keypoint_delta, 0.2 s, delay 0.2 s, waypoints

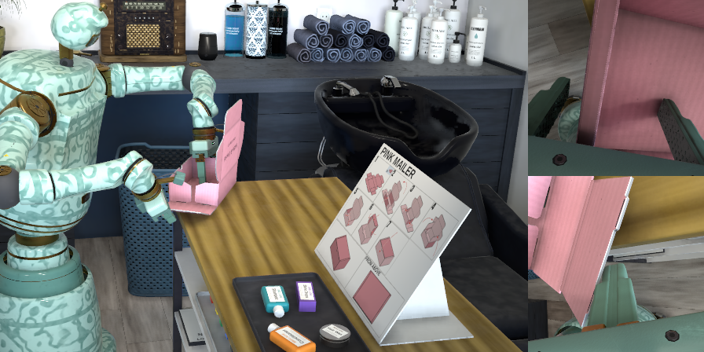R -208 726 1802, 35 76 54, 36 42 -83, 0. L -135 730 2121, 10 98 -14, -24 -11 -96, 87. Base. Camera 741, 1 32 95, 100 -4 0

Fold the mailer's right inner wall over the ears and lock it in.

R509458532515503487508503486 L500511496499504502502498512 B500501501
